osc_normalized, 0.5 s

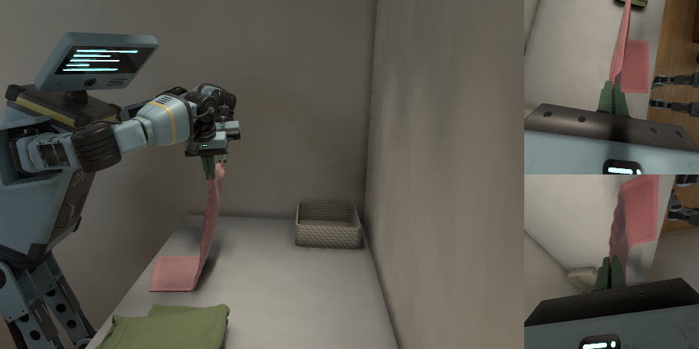R 521 -186 334, 10 36 -93, -99 0 -10, 3. L 523 91 332, 8 -56 -83, -99 2 -11, 3. Base. Camera 746 -1897 682, -5 98 -20, 100 5 3

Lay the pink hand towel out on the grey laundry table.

[0.296, -0.003, -0.303, -0.024, -0.059, -0.010, 0.97, 0.298, -0.006, -0.298, 0.019, -0.061, 0.000, 1.00, 0.000, 0.000, 0.000]
